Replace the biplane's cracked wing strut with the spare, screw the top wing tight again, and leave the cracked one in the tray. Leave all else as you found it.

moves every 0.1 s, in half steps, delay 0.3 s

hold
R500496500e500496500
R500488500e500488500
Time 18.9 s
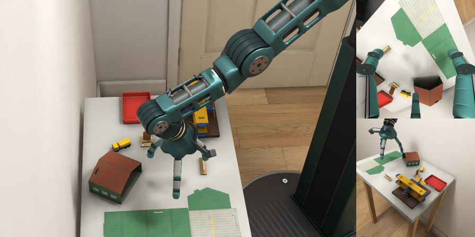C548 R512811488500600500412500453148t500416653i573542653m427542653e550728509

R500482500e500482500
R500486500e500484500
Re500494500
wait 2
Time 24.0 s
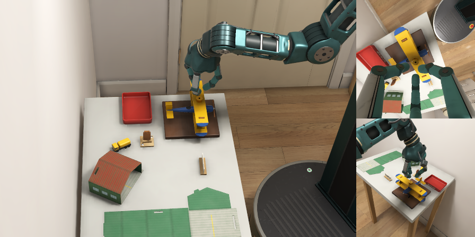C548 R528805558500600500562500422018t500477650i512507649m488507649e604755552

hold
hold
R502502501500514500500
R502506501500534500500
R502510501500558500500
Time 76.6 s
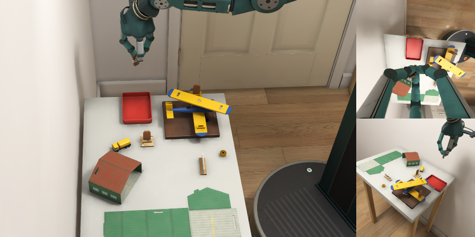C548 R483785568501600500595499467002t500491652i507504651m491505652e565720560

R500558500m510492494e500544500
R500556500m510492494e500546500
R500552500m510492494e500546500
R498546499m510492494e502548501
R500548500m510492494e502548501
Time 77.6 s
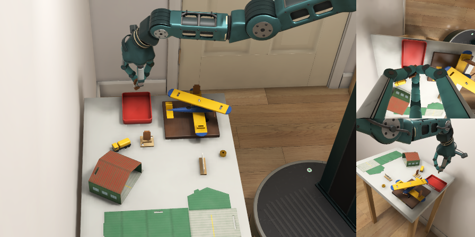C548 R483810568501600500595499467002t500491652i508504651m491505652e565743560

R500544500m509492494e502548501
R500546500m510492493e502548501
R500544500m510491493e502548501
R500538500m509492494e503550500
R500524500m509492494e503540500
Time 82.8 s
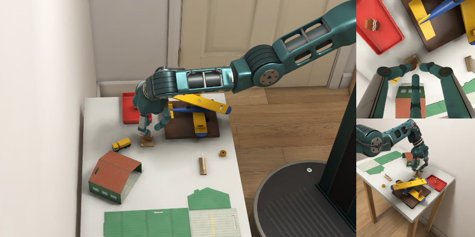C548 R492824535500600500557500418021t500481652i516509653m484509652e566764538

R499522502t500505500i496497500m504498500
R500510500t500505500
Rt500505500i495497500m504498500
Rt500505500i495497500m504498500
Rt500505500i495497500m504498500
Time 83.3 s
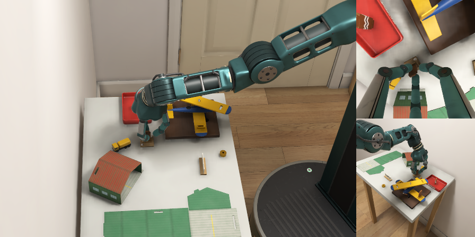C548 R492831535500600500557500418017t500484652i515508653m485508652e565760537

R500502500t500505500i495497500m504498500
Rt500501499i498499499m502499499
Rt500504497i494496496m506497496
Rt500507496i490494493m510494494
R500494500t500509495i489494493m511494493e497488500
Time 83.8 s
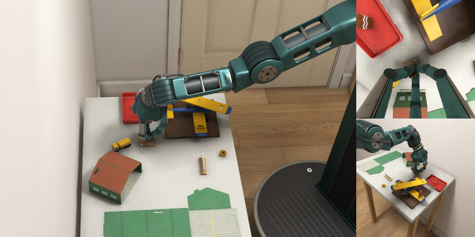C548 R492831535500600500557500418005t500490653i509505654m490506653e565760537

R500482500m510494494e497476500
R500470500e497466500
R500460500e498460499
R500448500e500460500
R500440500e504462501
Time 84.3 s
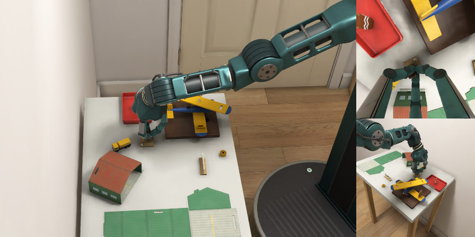C548 R492830535500600500557500418002t500491652i508504652m491505652e564758537

R503444500e503460500
R503452500e500454500
R500454500e500452500
R500454500e499452502
R500454500e499452502
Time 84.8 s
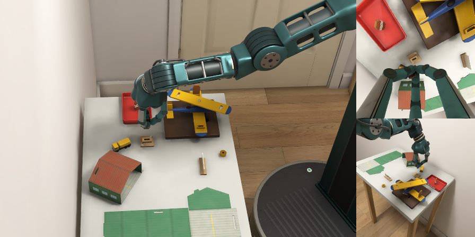C548 R492815535500600500557500418002t500491652i507504652m491505652e565745537

R502452501e500452500
R500452500e500452500
R500454500e500452500
R500456500e498452499
R500454500e500454500
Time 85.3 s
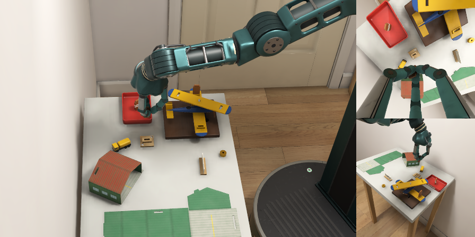C548 R492804535500600500557500418002t500491652i507504652m491505652e565735537

R500452500e500454500
R502454501e500452500
R502462501e496446499
R500474500e496450499
R500486500
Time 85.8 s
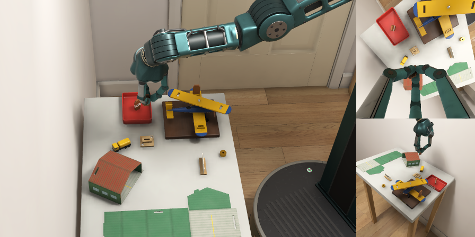C548 R492792535500600500557500418002t500491652i507504652m491505652e565723537

hold
hold
R498498499
Rm509493494
Rm509493494
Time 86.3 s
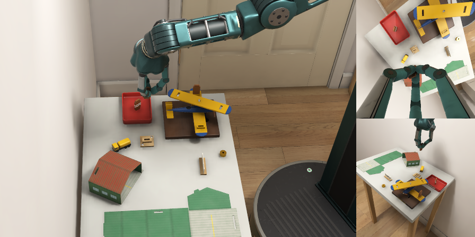C548 R492786535500600500557500418002t500491652i507504652m491505652e565715537

R512506502m509493494
R527516504m509493494
R555532508i491494494m509493494
R578542512m509493494
R594552514m509493494
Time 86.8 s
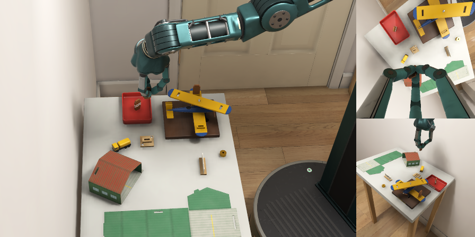C548 R493787535500600500557500418002t500491652i507504652m491505652e565717537

R598554515m509493494
R598554515500498500500m509493494
R598556515m509493494
R587550514m509493494
R564538510m509493494
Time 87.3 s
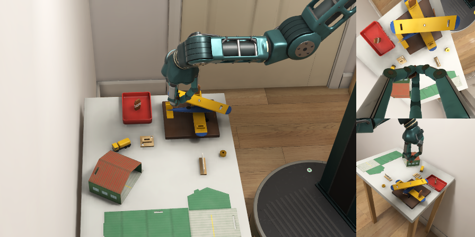C548 R515799539499600500557500418002t500491652i507504652m491505652e586743542

R539522506m509493494
Rm509493494
Rm509492494
Rm509492494
Rm509492494
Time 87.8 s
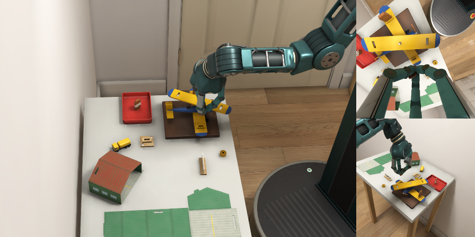C548 R532809542499600500558501418002t500491652i507504652m491505652e605755546

Rm509492494
Rm509492494
Rm509492494
R500500500m509492494
R500506500m509492494
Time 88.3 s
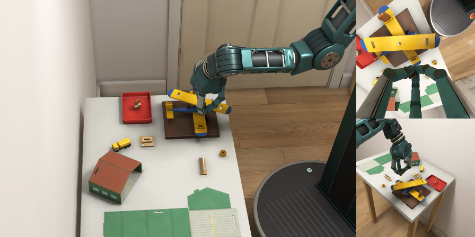C548 R532809541499600500558500418002t500491652i507504652m491505652e605755546

R502516501500498500500m509492494
R503530503m509492494
R503540503m509492494
R502542501499500502500i491494495m509492494
R502536501i491494495m509492494
R502524501i491494495m509492494
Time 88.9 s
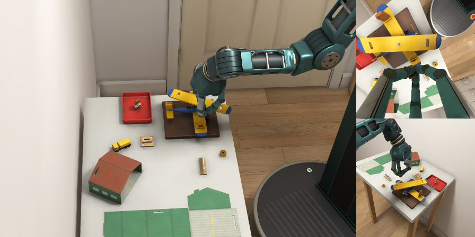C548 R532812542499600500558500419002t500491652i507504652m491505652e606755547

Rm509492494
Rm509492494
Rm509492494
Rm509492494
Rm509492494
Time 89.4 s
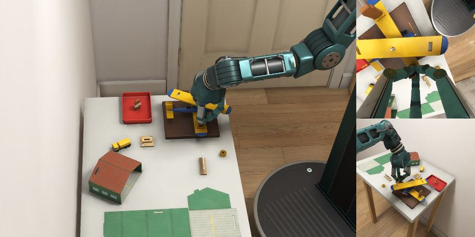C548 R532820542499600500558500419002t500491652i508504652m491505652e606756547

Rm509492494
Rm509492494
Rm509492494
Rm509492494
Rm509492494
R498502499i491494494m509492494
R497508500m509492494
R497512500m509492494
R497512500i491494495m509492494
R498508499i491494495m509492494
Ri492494495m509492494
R500500500i491494494m509492494
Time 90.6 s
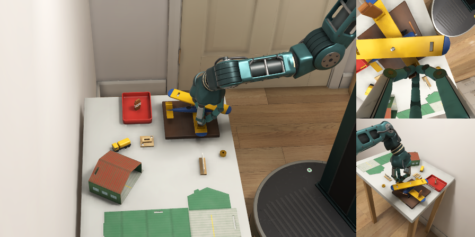C548 R532821542499600500558500419002t500491652i507504652m491505652e605755547

Rm509492494
Ri491494495m509491494
Rt500504498i496497497m504496497
Rt500499500i500500501m501500500
Ri501500500m499500500
Rt500499500i501501500m499501500
Rt500498499i502501499m498501499
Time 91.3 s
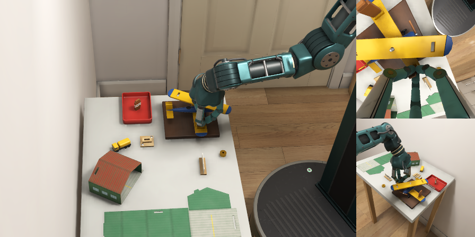C548 R532822542499600500558500419003t500491652i508505652m490505652e605755547

Rt500497500i503502500m498501500
Rt500493500i507504500m494503500
hold
Rm497502500
hold
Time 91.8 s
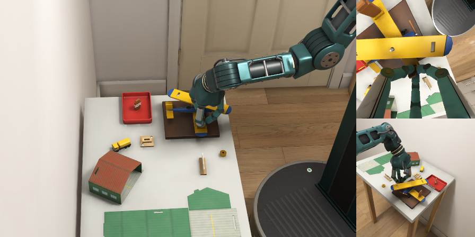C548 R532822542499600500558500419010t500487652i511506652m488507652e605755547

hold
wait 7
R500480500
R499458504
R497438523500498500500
R495434550501498498500t500496500i503502500m497502500
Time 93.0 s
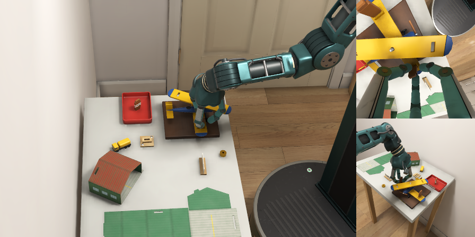C548 R532822542499600500558500419020t500482652i516509652m484509652e605755547

R491456578500496497500t500491500i508505500m492505500
R488488591t500486500i512507500m488507500
R490520569501498498500t500483500i515509500m485509500
R494534536t500486500i513507500m487507500
R498526512
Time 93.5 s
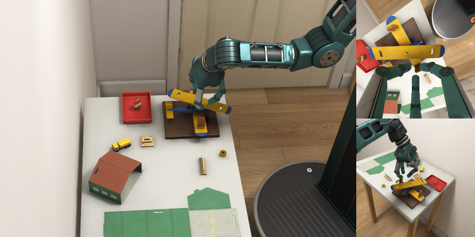C548 R530809551499600500560500420027t500478652i519511652m481511652e606756550

R500510500500500500500
hold
hold
hold
hold
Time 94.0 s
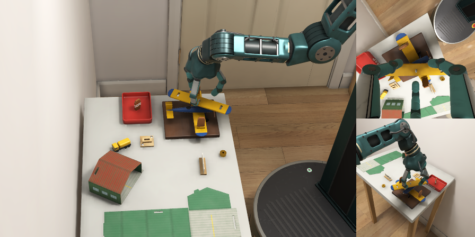C548 R529814561500600500560500420064t500459652i535520652m465520652e605756553

hold
R500510500500498500500
R500518500500496500500
R502524501500496500500
R500522503t500502500i498499500m502499500
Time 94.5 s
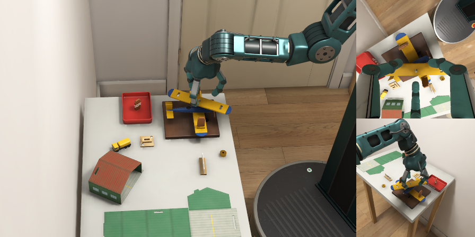C548 R529814561500600500560500420065t500459652i535520652m465520652e605756553

R499516502500498500500t500508500i493496500m506496500
R498508499t500501500i498499500m501499500
Rt500504499i494496499m506497499
R500500500t500503500i497498500m502499500
Ri496498501m503498501
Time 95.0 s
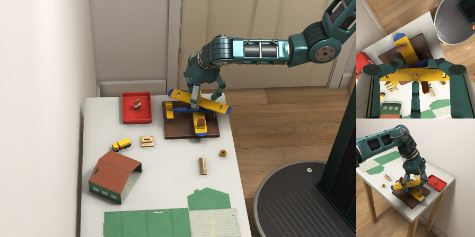C548 R529819561501600500563499422057t500464652i532518652m468519652e605756554

Rt500503501i497498501m498501501
Rt500499500i499500500m501500500
Rt500502499i496498498m505497498
Rt500506498i492496497m510494497
R500496500t500508498i490494496m512493496
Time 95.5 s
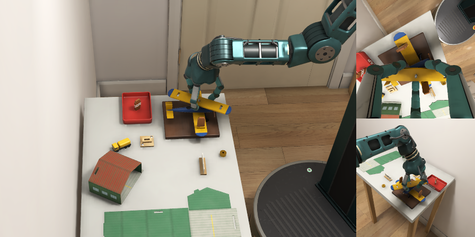C548 R529819561501600500563500422050t500467652i527516653m469518653e605756554

R500490500i492495497m511494497
R500486500
R500488500
R502494501500506500500
R501498498500516500500
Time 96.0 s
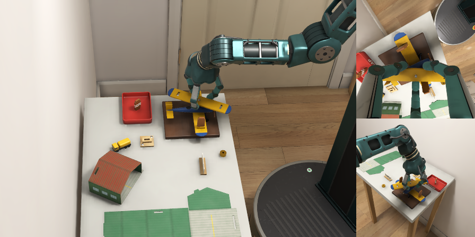C548 R529818561501600500563500422044t500471651i524514651m470517652e605756554

R503500497500544500500
R505500497500572500500
R507500495500586500500
R505500494500588500500
R502500494501588498500
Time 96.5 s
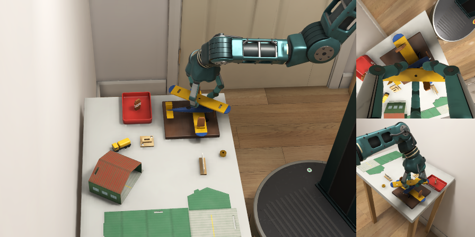C548 R530817561500600499544499410043t500472651i523513651m470517652e601754552

R501500493501584498500
R501498496500564500500
R501498498500540500500
R501498498500520500500
hold
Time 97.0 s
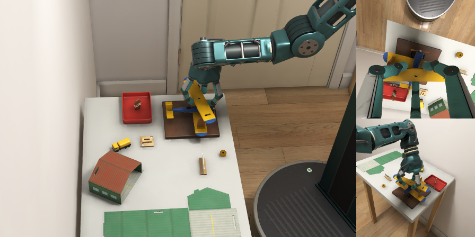C548 R530817559500600500476500403043t500472651i523513651m470517652e591748550

hold
hold
hold
hold
hold
R500504500500498500500
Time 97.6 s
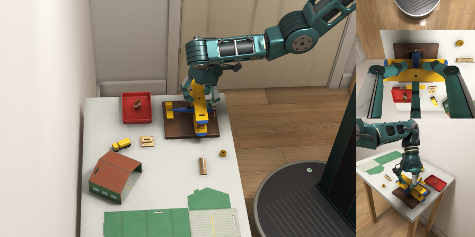C548 R531817559500600500458500409043t500472651i523513651m470517652e587745550

R498508499
R498510499500498500500
R500508500
R500508500
R500508500t500503499i494497498
Rt500499500i498499499m507496498
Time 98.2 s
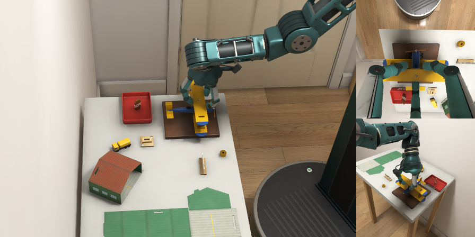C548 R531818559500600500459500409043t500472651i523513651m470517652e587745550

Rt500493501i506504501m500500499
Rt500488501i511507501m495503500
Rt500489501i512507501m494503500
hold
Ri504502501
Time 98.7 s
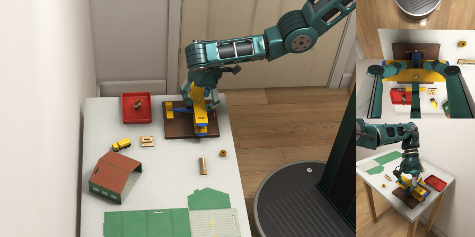C548 R530819559500600500459500409049t500467652i526515651m470518652e587745550

hold
hold
Ri499500500
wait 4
R501480498500496500500
R503462493500486500500t500502500i497498499m502499500
R514458470500456500500t500508500i492496499m507496500
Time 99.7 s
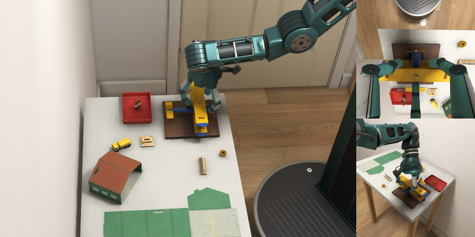C548 R531819559500600500459500409066t500459652i536521653m464521652e587745550

R524470448500424500500t500511500i490494500m510494500
R530484434500404500500t500511500i490494500m510494500
R533494431500398500500t500508500i494497500
R533500431500398500500t500503499i496498499m504498499
R531500433500396500500t500501500i499499500m501500500
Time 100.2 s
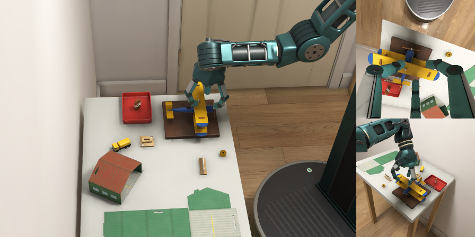C548 R534812551500600500496500400049t500468652i528516652m472516652e596751548

R531500433500398500500
R531504433500400500500t500503499i496498499m504498499
R529518436500404500500t500501500i499499500m501500500
R524538445500416500500
R516570467497448500500t500503500i496498499m503498499
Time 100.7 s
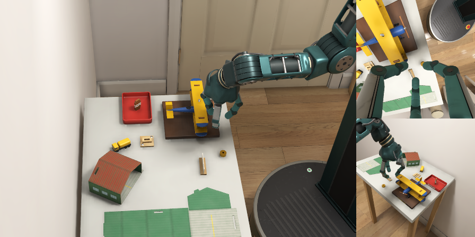C548 R542811533500600500577500437038t500473652i523514652m476514652e615759547

R507594488497480500500t500500501i501501501m499501501
R503588500t500502499i497498499m503498499
R499562502t500500501i501500501m500500501
R499532502t500502500i498499500m502499500
R500510500500500500500t500505499i494497498m505497498
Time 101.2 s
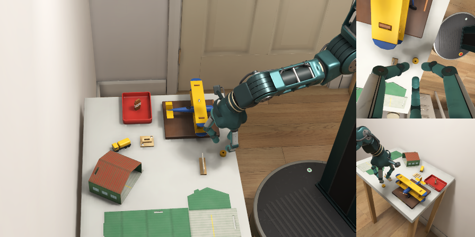C548 R546827524500600500598500482033t500475652i521512652m478513652e623761549

R502500501t500500501i501500500m500500501
Rt500498501i502501501
hold
Rt500499500
hold
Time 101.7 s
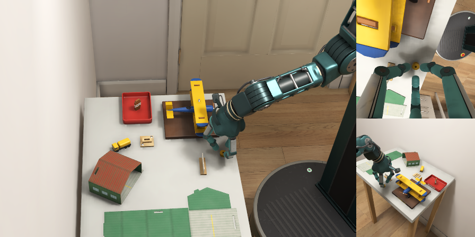C548 R546833524500600500598500482029t500477653i519511652m480511652e622761549

hold
R500508500
R500518500
R499522502
R499520502t500503500i498499500m503498500
R497514500t500506500i496498500m505497500
R498510499
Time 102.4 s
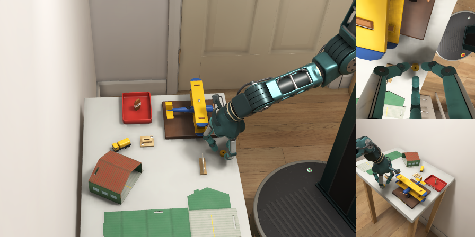C548 R546834524500600500598500481031t500476653i520512652m479512653e621761548

Rt500506500i496497500m505497500
Ri496497500
Rt500504498i495497498m505497498
Rt500507496i490494495m510494494
R500500503t500509495i489494493m512493493
